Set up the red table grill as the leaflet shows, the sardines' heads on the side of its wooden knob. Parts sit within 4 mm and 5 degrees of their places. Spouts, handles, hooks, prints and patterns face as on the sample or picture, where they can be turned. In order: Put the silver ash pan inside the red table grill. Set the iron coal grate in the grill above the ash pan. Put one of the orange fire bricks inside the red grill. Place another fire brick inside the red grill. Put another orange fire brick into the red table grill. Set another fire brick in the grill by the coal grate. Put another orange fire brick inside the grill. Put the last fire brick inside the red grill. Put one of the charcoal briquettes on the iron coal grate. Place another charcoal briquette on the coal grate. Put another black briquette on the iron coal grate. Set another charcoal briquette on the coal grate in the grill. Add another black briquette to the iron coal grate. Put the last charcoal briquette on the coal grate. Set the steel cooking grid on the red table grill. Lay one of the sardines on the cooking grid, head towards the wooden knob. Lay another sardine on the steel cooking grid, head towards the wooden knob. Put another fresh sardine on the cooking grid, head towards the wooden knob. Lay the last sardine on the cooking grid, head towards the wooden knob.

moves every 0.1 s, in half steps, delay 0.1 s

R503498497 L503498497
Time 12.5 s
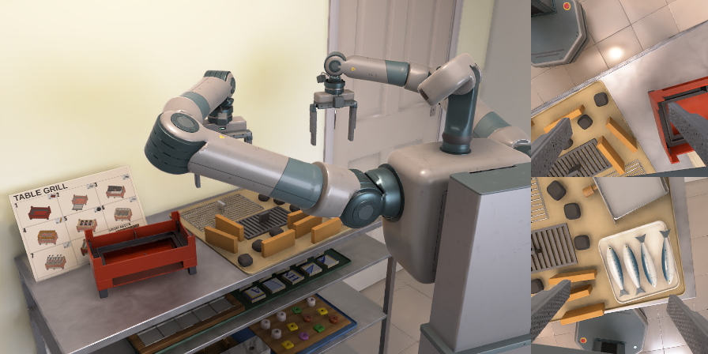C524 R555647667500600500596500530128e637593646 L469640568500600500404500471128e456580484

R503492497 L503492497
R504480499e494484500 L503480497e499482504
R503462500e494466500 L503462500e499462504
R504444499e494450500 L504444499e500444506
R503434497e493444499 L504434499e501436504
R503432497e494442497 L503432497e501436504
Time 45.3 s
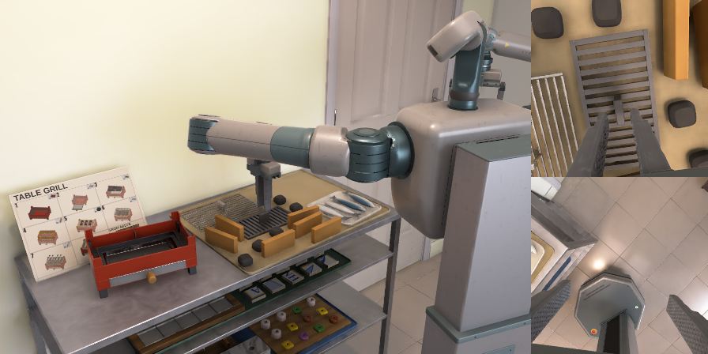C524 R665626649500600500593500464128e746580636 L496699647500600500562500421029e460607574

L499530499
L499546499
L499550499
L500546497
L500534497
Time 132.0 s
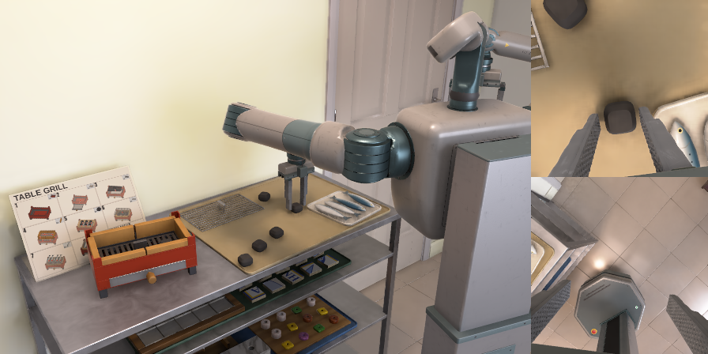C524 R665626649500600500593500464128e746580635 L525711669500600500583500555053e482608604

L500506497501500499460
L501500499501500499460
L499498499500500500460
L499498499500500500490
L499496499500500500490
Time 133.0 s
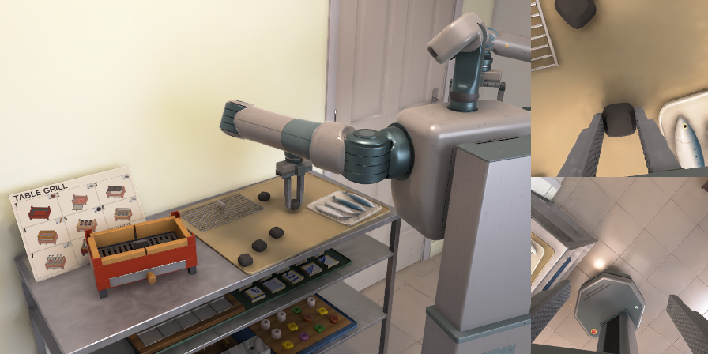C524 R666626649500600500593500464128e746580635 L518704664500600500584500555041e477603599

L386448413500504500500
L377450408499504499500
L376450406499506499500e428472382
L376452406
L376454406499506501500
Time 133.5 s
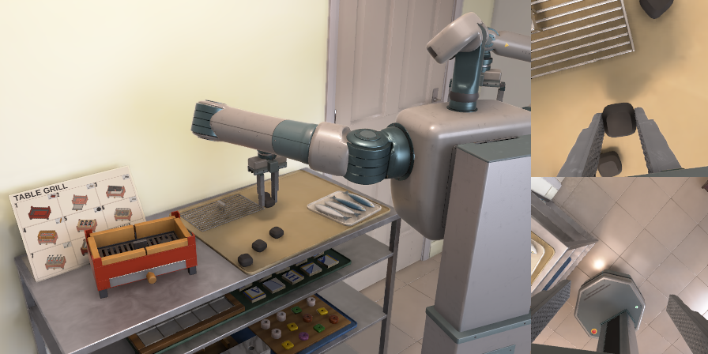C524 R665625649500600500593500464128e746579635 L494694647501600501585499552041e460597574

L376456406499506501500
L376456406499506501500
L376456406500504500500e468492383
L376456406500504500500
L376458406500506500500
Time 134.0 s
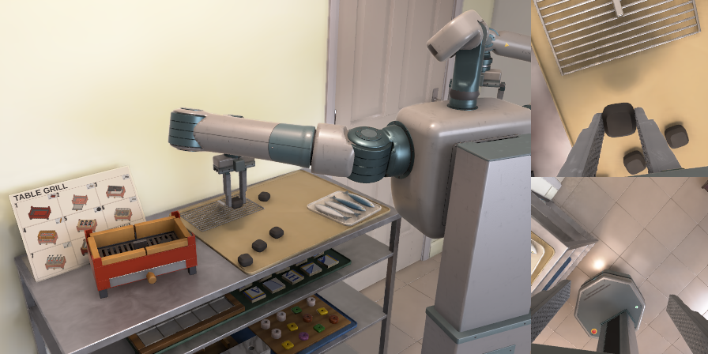C524 R665626649500600500593500464128e746579636 L467685627501600501587499549041e451595546

L376458406499506501500
L376458406499506501500
L377456408499506501500
L376456406
L376460406499504501500
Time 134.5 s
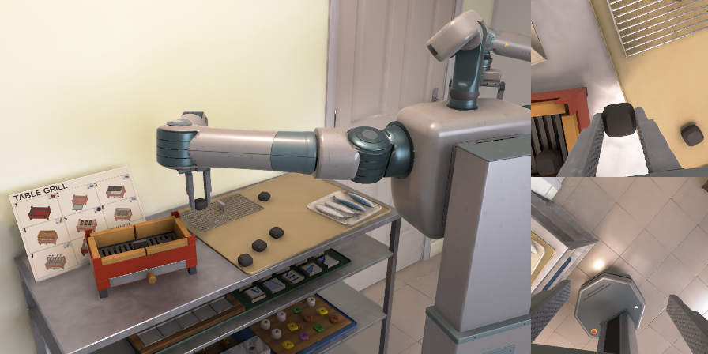C524 R665626648500600500593500464128e746579636 L440677608501600500589499545041e449598523

L377472408499504501500
L384492412499504501500
L411540433e504512473
L442586456500502503500e501512490
L473602479
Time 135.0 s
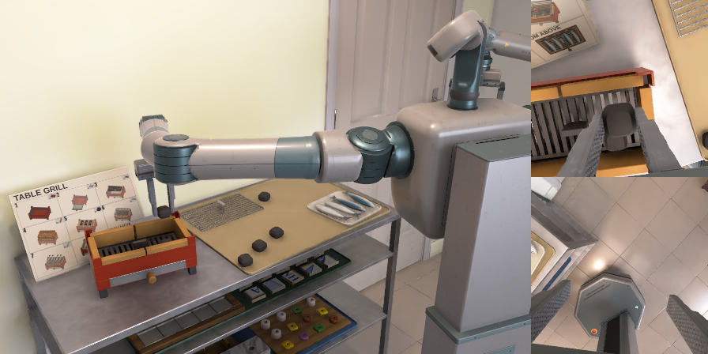C524 R665626648500600500593500464128e746579636 L418680591501600500590499543041e450601513

L492592491
L500566497
L503542497
L503520497
hold
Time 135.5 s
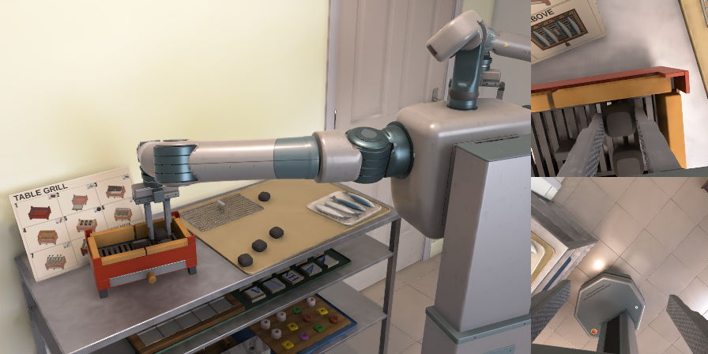C524 R665626649501600500593500464128e746579636 L417694590500600500591500542041e449603515

L503500500
hold
hold
L503494500
L506492500
L506494500
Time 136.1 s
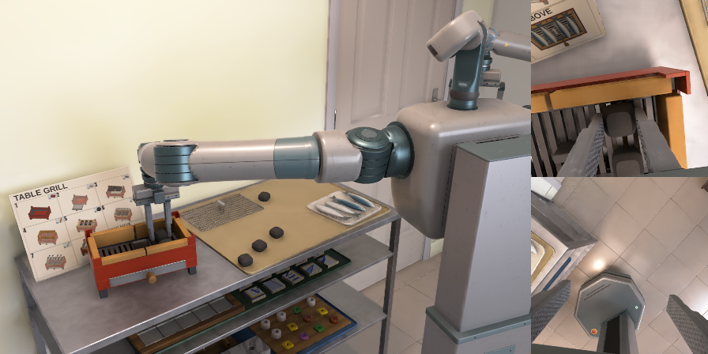C524 R665626649501600500593500464128e746579636 L417694591500600500591500542041e449603515

L506500500
hold
L503500500
hold
hold
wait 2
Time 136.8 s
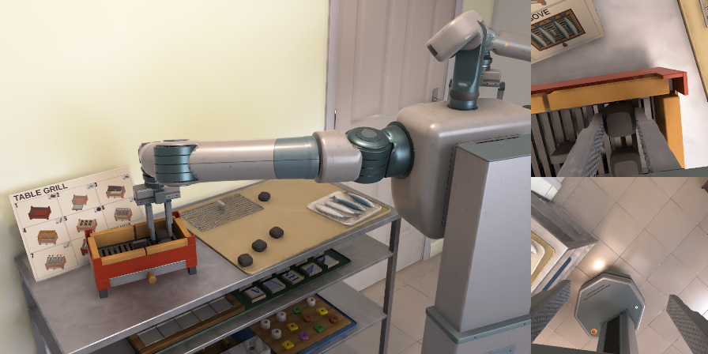C524 R665626648500600500593500464128e746579636 L417694591500600500591500542041e449603515

L506498500
hold
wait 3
L500494497
L500492497
L499494496
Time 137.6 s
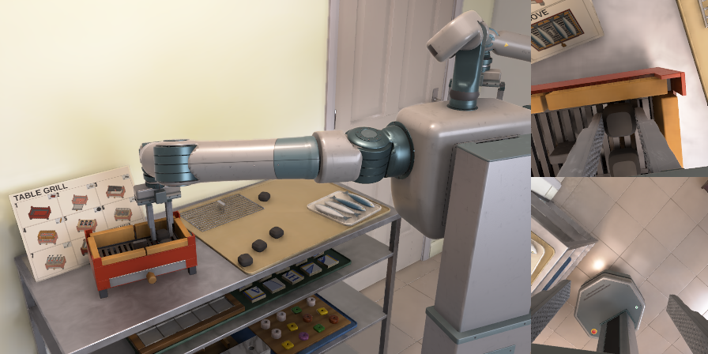C524 R665626649501600500593500464128e746579636 L418694591500600500591500542041e449603515

L500500497
L500502497
hold
hold
L501498499500502500510
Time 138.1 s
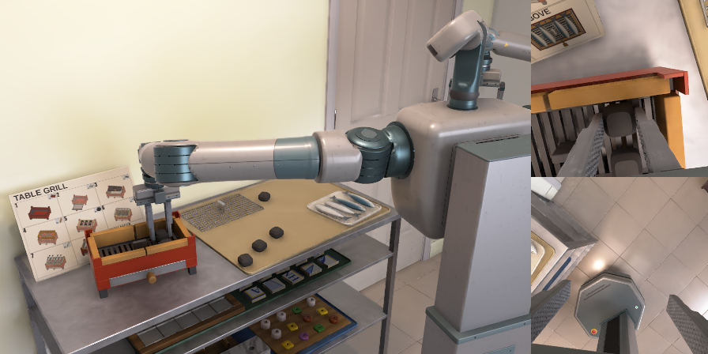C524 R665626648500600500593500464128e746579636 L417694591500600500591500542041e449603515

L501498499500502500509
hold
hold
L504494499
L504474499
L503450500
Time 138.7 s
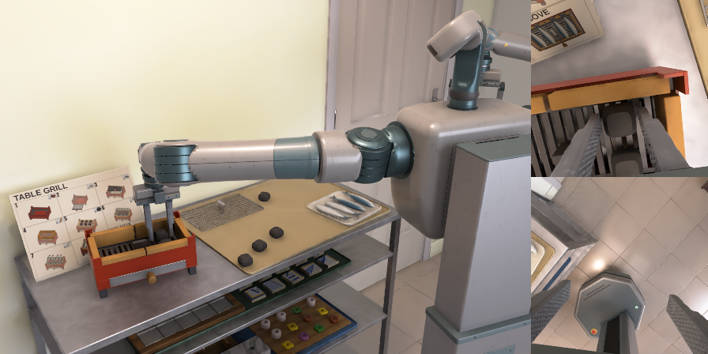C524 R665626649501600500593499464128e746579636 L417694591500600500591500542050e449603515

L510416510500496500500
L521394524500494500500
L547398555500488500500
L569420586500484500500e497466562
L587460611500478500500e497462593
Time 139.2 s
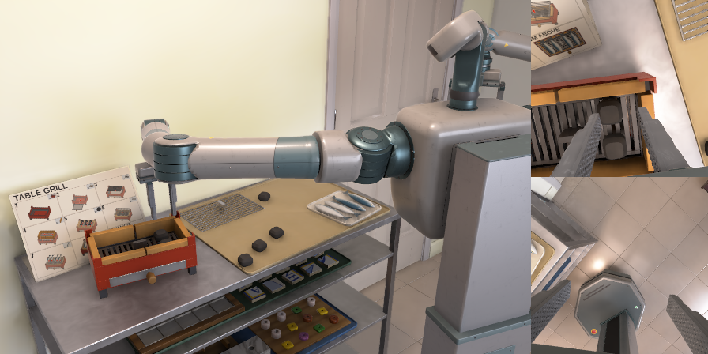C524 R665625648501600500593500464128e746579636 L423676599500600500588500547050e449599518

L594492620500474500500
L597514623500472500500
L599522622500472500500
L599526622501474499500
L599526622501474499500e524488632
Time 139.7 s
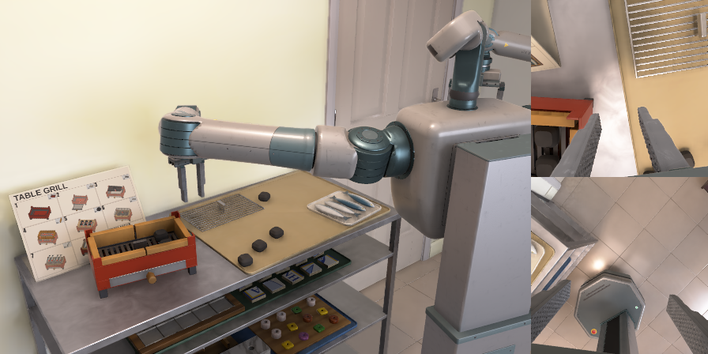C524 R665626649501600500593499464128e746579636 L443677625500600500577500563050e450594541

L599528622501472499500
L599528625500472500500
L597528623501472501500
L597528623501474501503
L597530620503472500500
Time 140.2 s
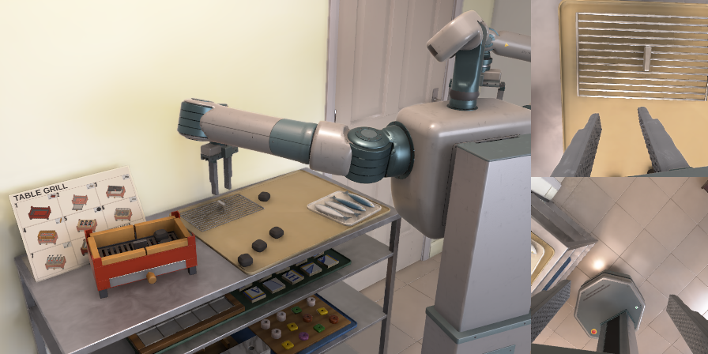C524 R665626649501600500593499464128e746579636 L466684654500600499561501579053e458594570

L599532622503472500500
L596532622503472500500
L596534622501474501500e592530629
L594538620500476500500e604534628
L590542613500482500500
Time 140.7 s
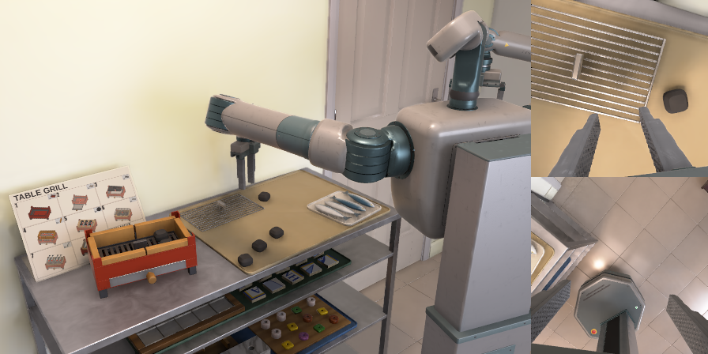C524 R665626649501600500593500464128e746579636 L484691678500600499546501589053e476599597

L576544596503488500500
L559546574
L534542543503496500500
L514534517
L503520503
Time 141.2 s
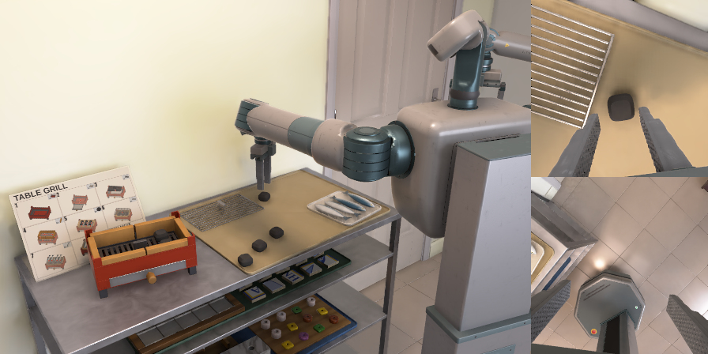C524 R665626649500600500593500464128e746579635 L496701693500600499541500591053e491608612

hold
hold
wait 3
L499498496
L496498496
hold
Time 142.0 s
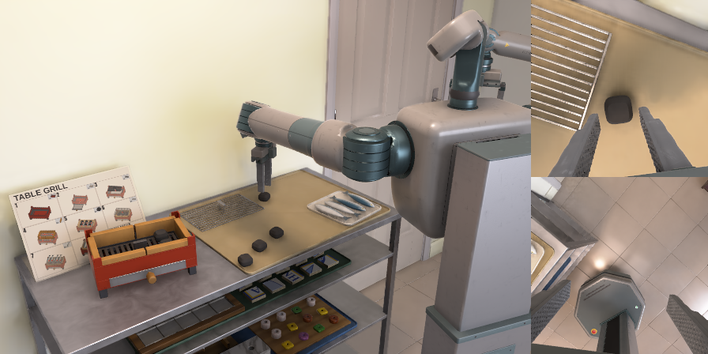C524 R665626649500600500593500464128e746579635 L496702693500600500540500591053e491609612

hold
hold
L500512497
L500526497
L501540496
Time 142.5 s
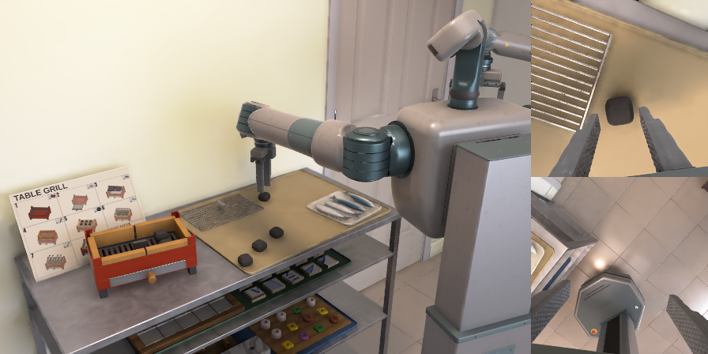C524 R665626649500600500593500464128e746579635 L496704693500600500540500591053e492610612

L500544497
L500538497
L500528497
L499516496
L499506496501500501460
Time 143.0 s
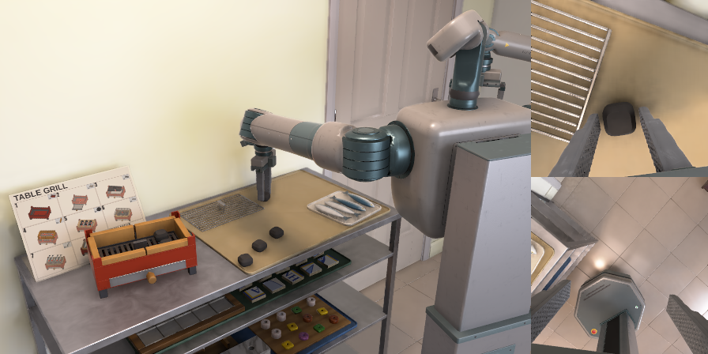C524 R665626649500600500593500464128e746579635 L496712693500600500540500591053e493615613

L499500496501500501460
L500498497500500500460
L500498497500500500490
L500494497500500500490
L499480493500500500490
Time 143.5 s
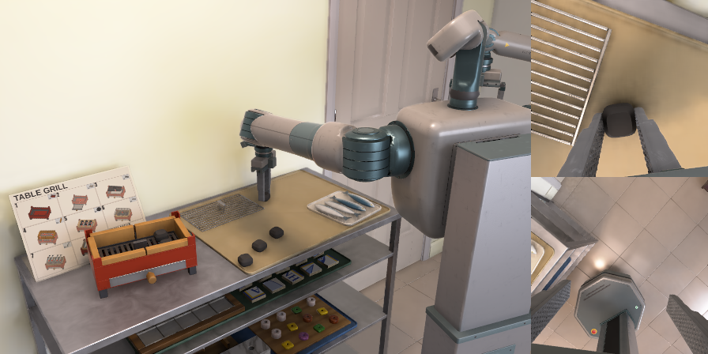C524 R665626649500600500593500464128e746579635 L496712693500600500541500591041e493615613

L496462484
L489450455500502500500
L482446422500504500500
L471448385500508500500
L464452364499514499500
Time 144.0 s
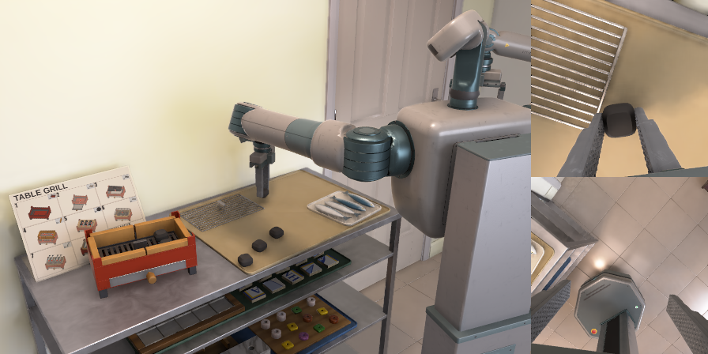C524 R665626649500600500593500464128e746579635 L493703683499600501542500591041e481605603

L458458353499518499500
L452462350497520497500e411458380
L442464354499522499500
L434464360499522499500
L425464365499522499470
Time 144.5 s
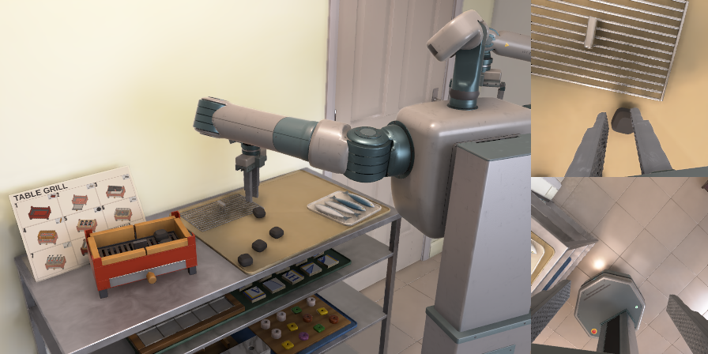C524 R665626649500600500593500464128e746579635 L482695653499600501555499583031e461596575

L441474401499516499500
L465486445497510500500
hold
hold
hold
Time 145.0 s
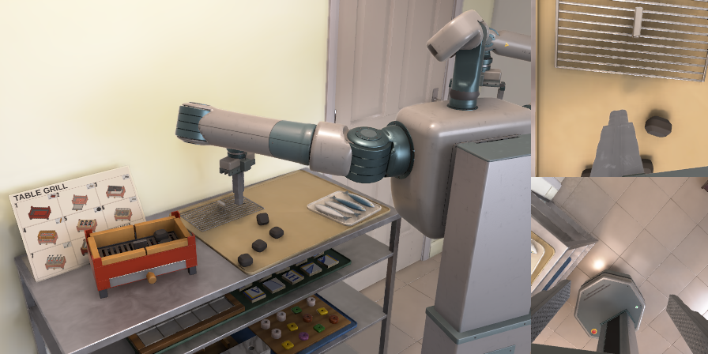C524 R665626649500600500593500464128e746579636 L475692641500600500561500579000e455595563

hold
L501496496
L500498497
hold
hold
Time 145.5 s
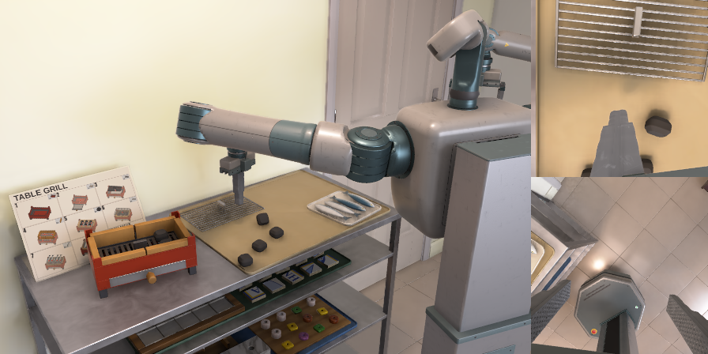C524 R665626648500600500593500464128e746579636 L475692641500600500561500579000e456595563

hold
L516500493506508506513
L533502487511516514528
L544504485520526523500
L550506487527534527514
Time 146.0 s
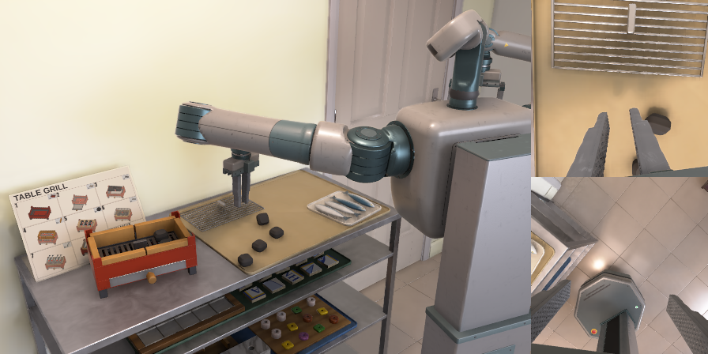C524 R665626649500600500593500464128e746579636 L480693639491599508569501573040e455595561

L551508489531540528500
L554508492535542527512
L552510493537542526500
L555512496537542523500
L555516499535538518500
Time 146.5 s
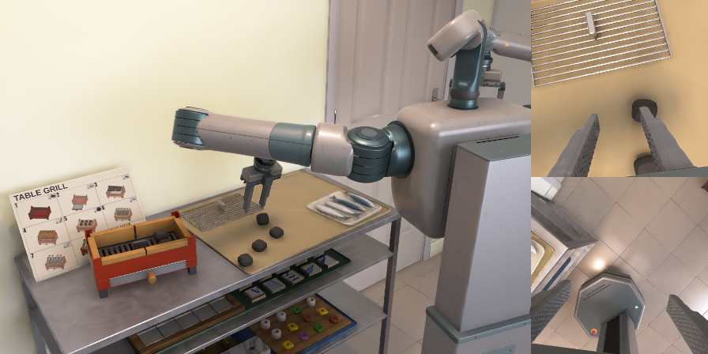C524 R665626649500600500593500464128e746579636 L489695638479592534586501551054e453598556

L552522502532534516500
L538526504523522509500
L523524506513512504500e501540501
L510516504e500528500
hold
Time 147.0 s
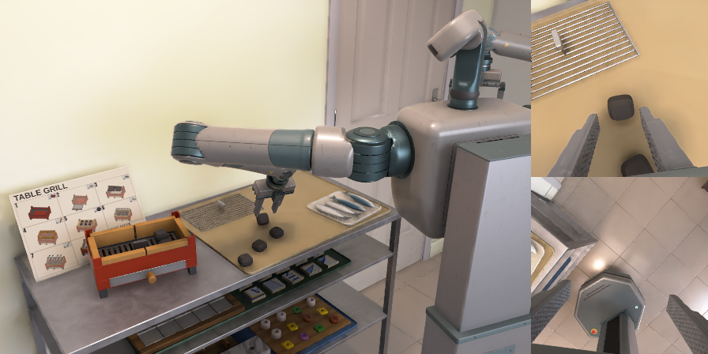C524 R665626649500600500593500464128e746579636 L497700639480584550593500537054e453607554

hold
hold
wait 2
L500498500
L501500501
hold
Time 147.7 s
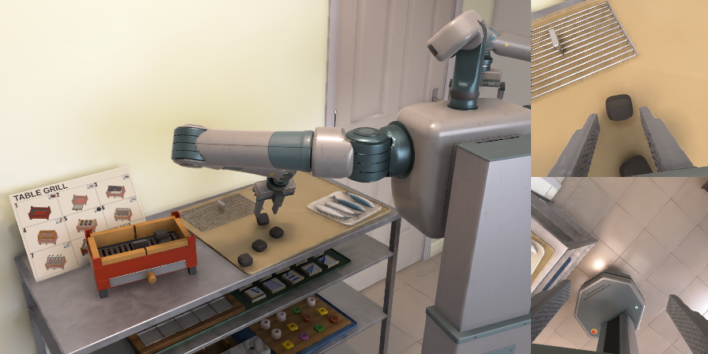C524 R665626649500600500593500464128e746579636 L497700639480584551593500537054e453608554

hold
hold
L497510506500498500500
L493524513
L490538521500496500500
L489542525
